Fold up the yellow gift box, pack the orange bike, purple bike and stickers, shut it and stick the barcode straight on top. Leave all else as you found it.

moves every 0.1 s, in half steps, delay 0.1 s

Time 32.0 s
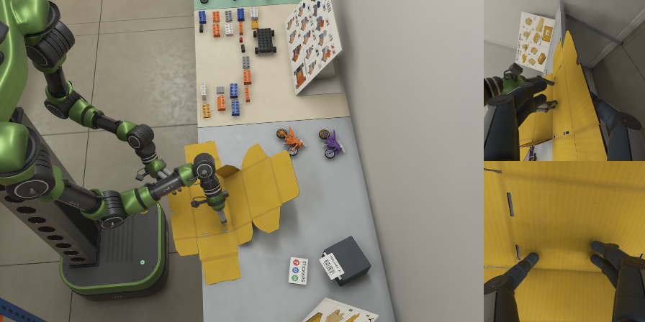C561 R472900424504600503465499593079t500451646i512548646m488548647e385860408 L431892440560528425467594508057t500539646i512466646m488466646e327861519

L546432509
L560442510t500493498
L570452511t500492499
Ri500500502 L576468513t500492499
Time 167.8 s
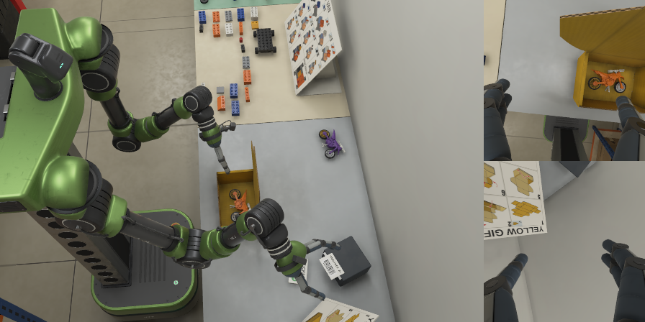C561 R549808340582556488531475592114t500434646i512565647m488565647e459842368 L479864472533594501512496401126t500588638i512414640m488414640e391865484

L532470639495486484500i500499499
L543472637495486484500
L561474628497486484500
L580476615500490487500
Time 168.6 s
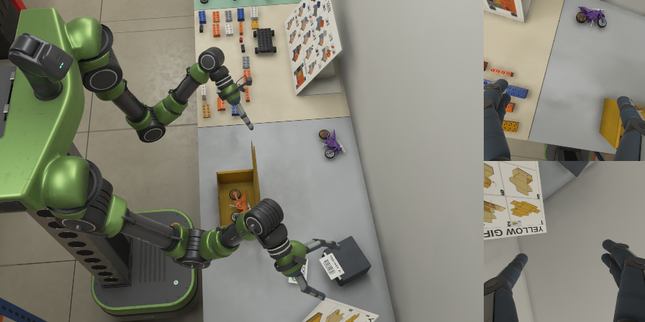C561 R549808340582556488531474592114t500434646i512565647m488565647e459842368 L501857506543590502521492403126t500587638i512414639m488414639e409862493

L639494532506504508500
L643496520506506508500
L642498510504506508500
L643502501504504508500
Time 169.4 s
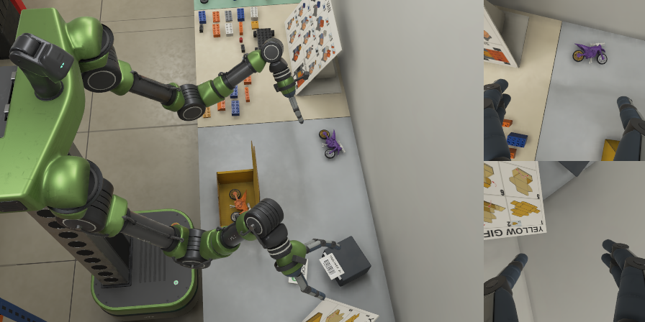C561 R549808341582556488531474592114t500434646i512565647m488565647e458842368 L549858511534594504517498401126t500587638i512414639m488414639e451840503

L638506485503504505500
L632506485503504505500
L597504488
L556500491
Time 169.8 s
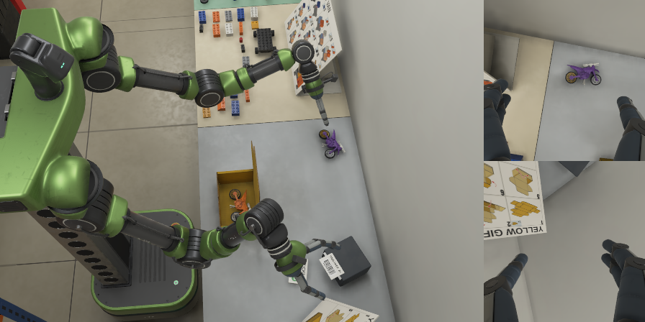C561 R549808340582556488531474592114t500434646i512565647m488565647e458842368 L571859510530595504515500401126t500587638i512414639m488414639e468820504

hold
hold
hold
hold
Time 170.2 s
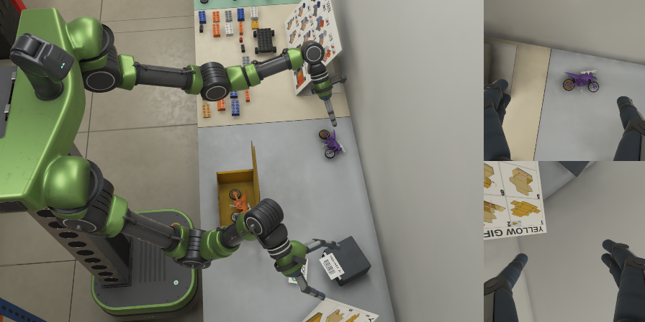C561 R549808340582556488531474592114t500434646i512565647m488565647e458842368 L573859509530595504514500401126t500587638i512414639m488414639e470816504

hold
hold
hold
R497498497 L497498497
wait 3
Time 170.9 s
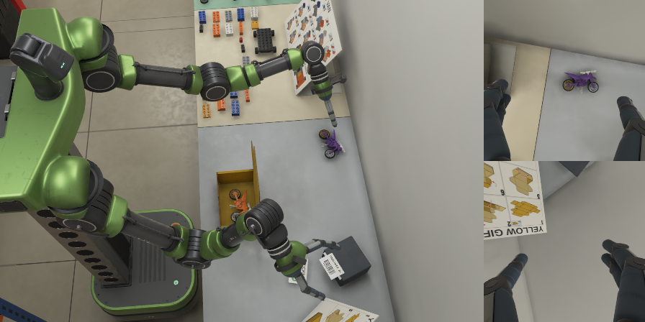C561 R549808340582556488531474592114t500434646i512565647m488565647e458842368 L574859509530595504514500401126t500587638i512414639m488414639e470816504

hold
R498504499 L496504499
R498518499e500518500 L496516499e504512501
R498536499e500536500 L496536499e504530501
R498554499e497552501 L498554499e504544501
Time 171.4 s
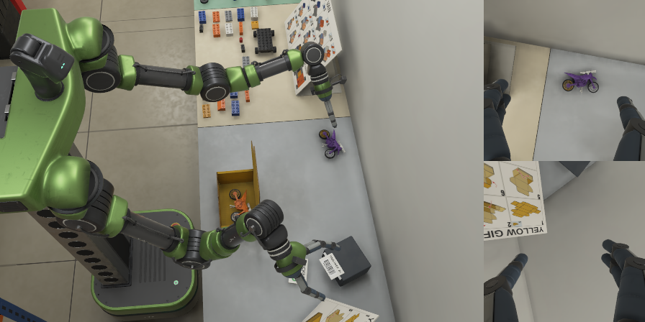C561 R549810340582556488531474592114t500434646i512565647m488565647e458844368 L574862509530595504514500401126t500587638i512414639m488414639e470819504

R498564499e496560501 L498564499e504550501
R497564501e496560501 L497562501e504552501
R497560501e497560501 L496558501e502552501
R497554501e502556501 L496554501e504550501
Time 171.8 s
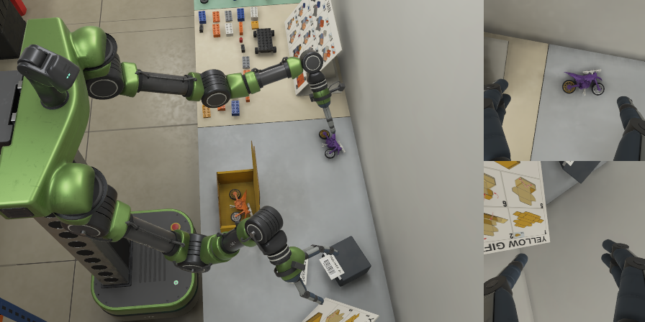C561 R549821340582556488531474592114t500434646i512565647m488565647e457854368 L574872509530595504514500401126t500587638i512414639m488414639e470828504

R498552499e502554501 L496552499e504550501
R498550499e504552499 L498548499e504548499
R498538499e509546499 L498538499e506544500
hold
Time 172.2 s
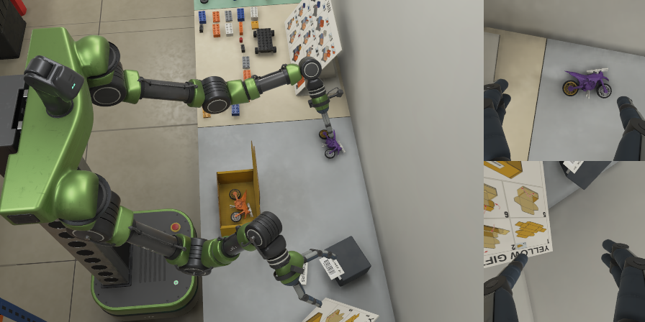C561 R549829340582556488531474592114t500434646i512565647m488565647e458863368 L574880509530595504514500401126t500587638i512414639m488414639e470836504

hold
hold
hold
hold
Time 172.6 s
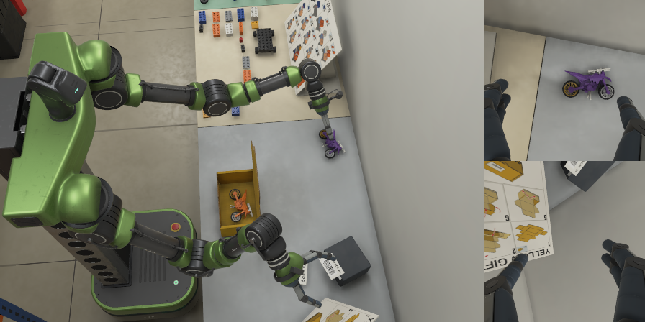C561 R549830340582556488531474592114t500434646i512565647m488565647e459864368 L574881509530595504514500401126t500587638i512414639m488414639e470838504

hold
L499496470
L503492440
L504494419500502500500
R496500499 L504498417
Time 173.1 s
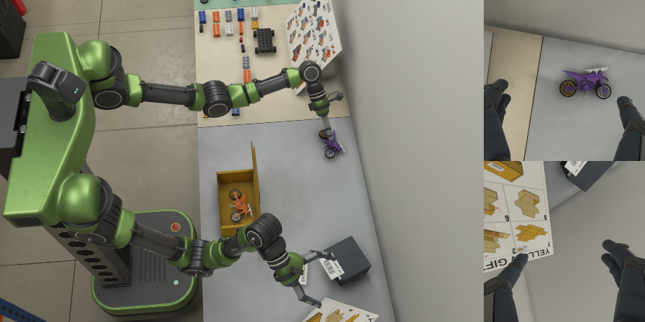C561 R549830340582556488531474592114t500434646i512565647m488565647e459864368 L574881504530595504514500401126t500587638i512414639m488414639e470839500

L503504435
L501504460
L498502480
hold
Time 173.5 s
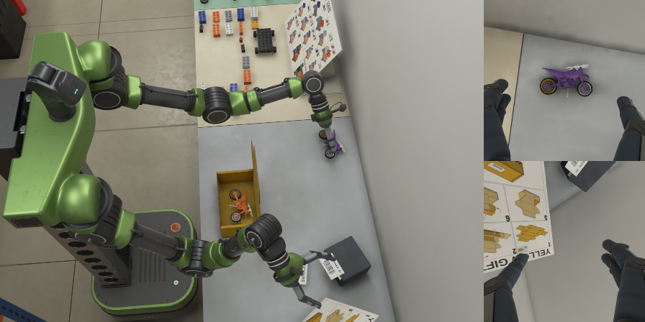C561 R549830340582556488531474592114t500434646i512565647m488565647e458864368 L575882494530595504514500401126t500587638i512414639m488414639e471840496

L497498497
hold
hold
hold
L498528499
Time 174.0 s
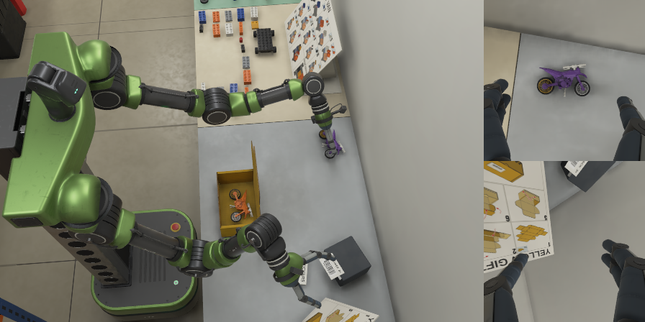C561 R549830340582556488531474592114t500434646i512565647m488565647e458864368 L575882493530595504514500401126t500587638i512414639m488414639e471840496

L500560500501498498500
L498586499
L500590500
L498574499
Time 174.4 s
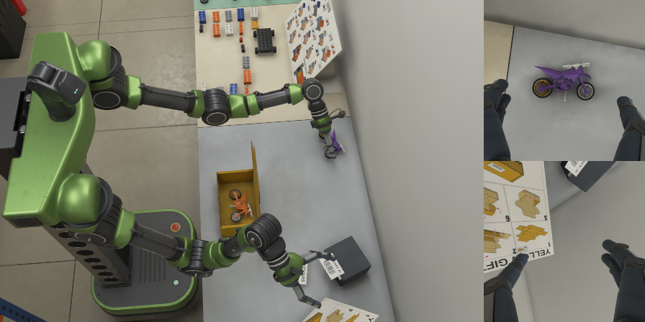C561 R549830340582556488531474592114t500434646i512565647m488565647e458864368 L576891493531595504514500401126t500587638i512414639m488414639e470841496

L498554499
L496536499
L496526499t500497502i500504503m500504503
L494512500t500490507i500511507m500511507
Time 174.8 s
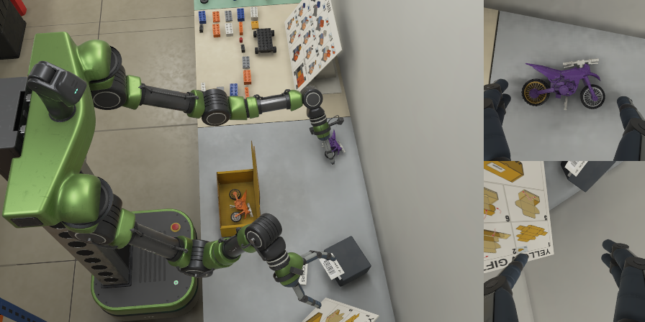C561 R549830340582556488531474592114t500434646i512565647m488565647e458864368 L576900493531595505514500401126t500587638i512414639m488414639e470841496

L494498500t500490507i500511507m500512507
L494492500t500489505i500512505m500512505
Lt500487502i500512502m500512502
Lt500489501i500510501m500507501
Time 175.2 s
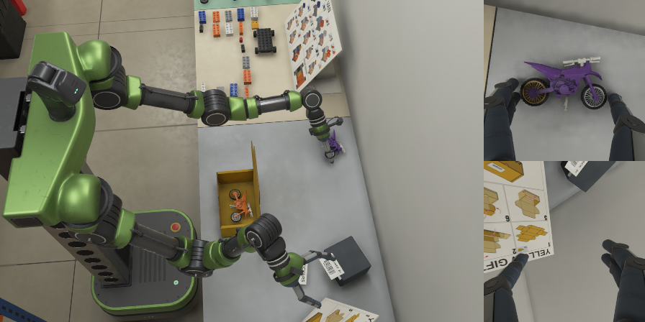C561 R549830340582556488531474592114t500434646i512565647m488565647e458864368 L575900493531595505514500401126t500573645i512429646m488429646e470842496

Lt500497500i500503500m500501500
Lt500495503i500504502m500504502
Lt500491504i500508503m500509503
Lt500486505i500511504m500512504
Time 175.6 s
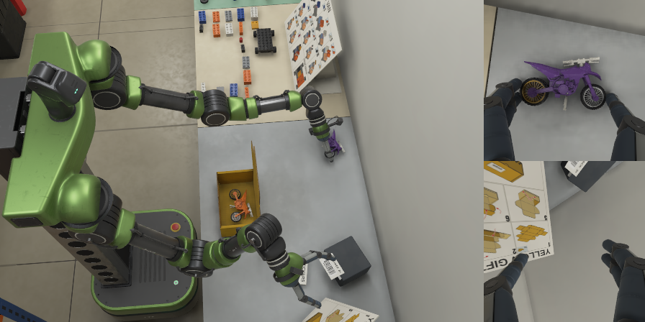C561 R549830340582556488531474592114t500434646i512565647m488565647e458864368 L575900493531595505514500401125t500572645i512430646m488430646e469842496

Lt500487504m500511503
Li500511503
Lt500487503
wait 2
L496490499
L496480499
L498452499
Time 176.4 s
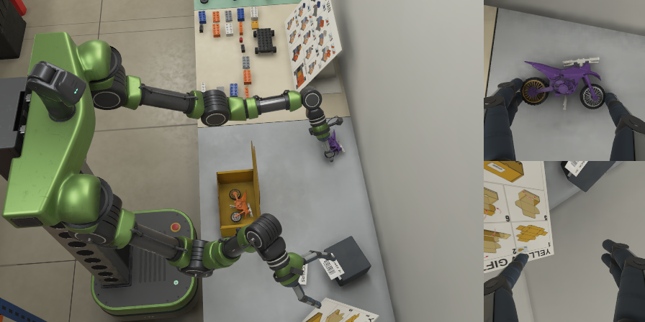C561 R549830340582556488531474592114t500434646i512565647m488565647e458864368 L575900493531595505514500401123t500571645i512430647m488430647e469842496

L491430501
L460430508
L422446514501500498500
L391466518501502496500
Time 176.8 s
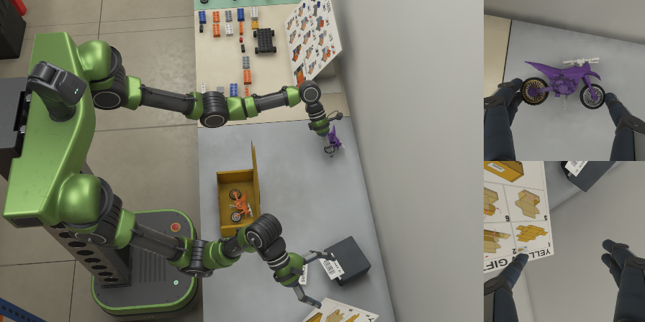C561 R549830340582556488531474592114t500434646i512565647m488565647e458864368 L571890494531595505514500401123t500571645i512430647m488430647e465848496

L377480522499502496500
L370490522499502496500
L368498521499502496500
L370506522501504496500
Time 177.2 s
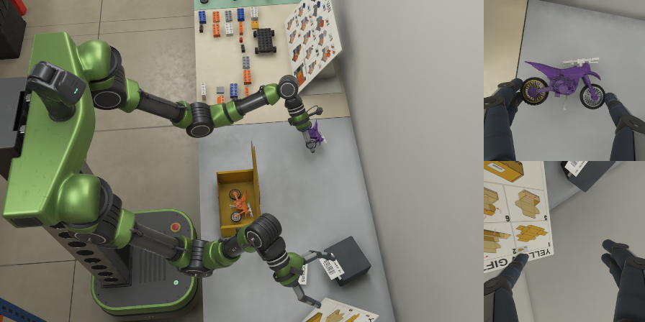C561 R549830340582556488531474592114t500434646i512565647m488565647e458864368 L554887496534594504513500401123t500571645i512430647m488430647e454861496

L370514522501504496500
L372524523501504496500
L379528521
L413524515499502497500
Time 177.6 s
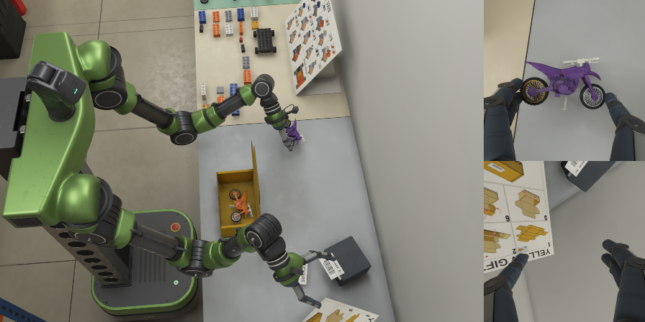C561 R549830340582556488531474592114t500434646i512565647m488565647e458864368 L531891500537593504511500401123t500571645i512430647m488430647e433876496

L449514508
L480506504500500500500
hold
hold
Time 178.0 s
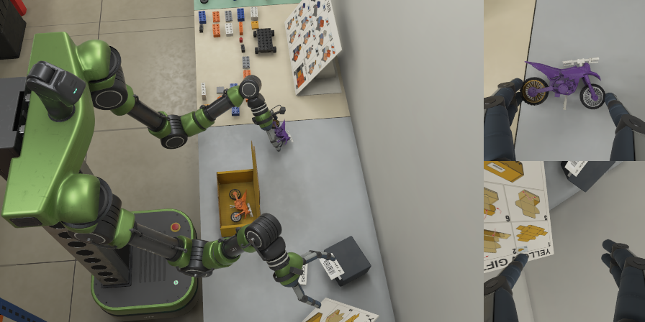C561 R549830340582556488531474592114t500434646i512565647m488565647e458864368 L525892501537593504511500401123t500571645i512430647m488430647e428878495

L498498499
L498496499
R498488499e502490501 L498488499e502490501
R498472499e502474501 L498472499e502474501
R498454499e503456499 L498454499e502458501
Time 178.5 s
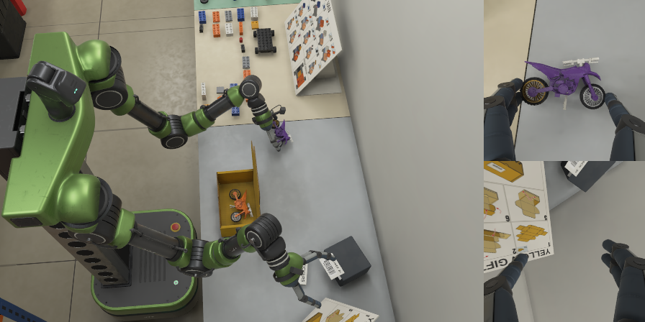C561 R549829340582556488531474592114t500434646i512565647m488565647e459863368 L525892501537593504511500401123t500571645i512430647m488430647e428877495

R497438501e506442500 L497438501e506446502
R497432501e506438500 L497432501e506442502
R497434501e504438499 L497434501e504442501
R498440499e502442501 L498440499e502442501
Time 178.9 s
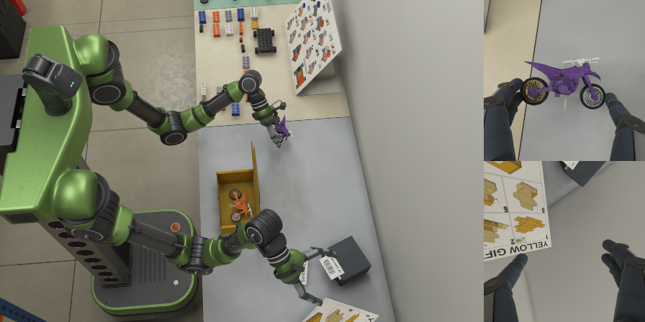C561 R549821340582556488531474592114t500434646i512565647m488565647e459856368 L525884501537593504511500401123t500571645i512430647m488430647e428871495

R498442499e500444500 L498442499e502442501
R498450499e496448501 L498450499e498444499
R498464499e491460501 L498466499e496454499
R496482501
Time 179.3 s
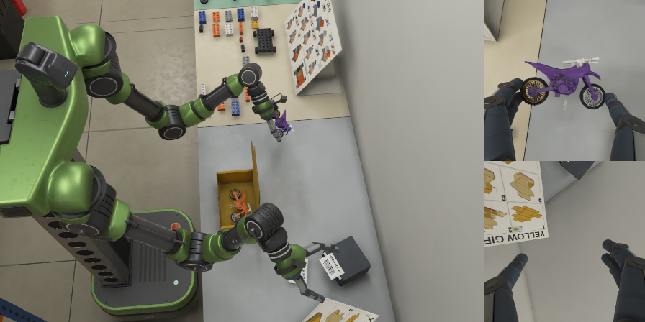C561 R549811340582556488531474592114t500434646i512565647m488565647e459845368 L525874501537593504511500401123t500571645i512430647m488430647e428860495

hold
hold
hold
L454490506496502494500
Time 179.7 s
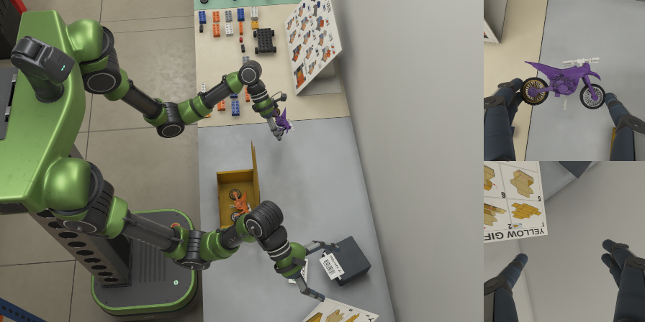C561 R549810340582556488531474592114t500434646i512565647m488565647e458844368 L525873501537593504511500401123t500571645i512430647m488430647e428858495

L408482509492504487500
L369478513489506484500
L355476511487506481500
L351476503487506481500
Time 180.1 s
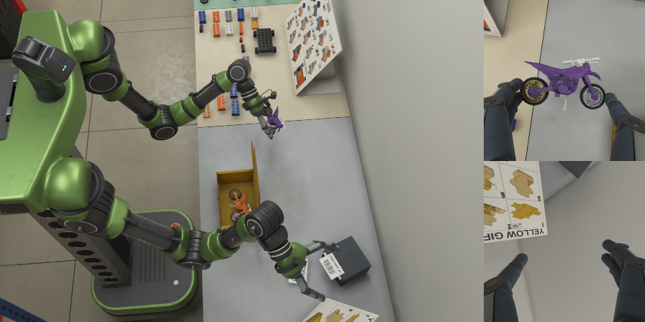C561 R549810340582556488531474592114t500434646i512565647m488565647e458844368 L515871502542591500510496401123t500571645i512430647m488430647e418862494

L352476495487504481500
L358476476489504484500
L368476454489504488500
L391482422495506496500
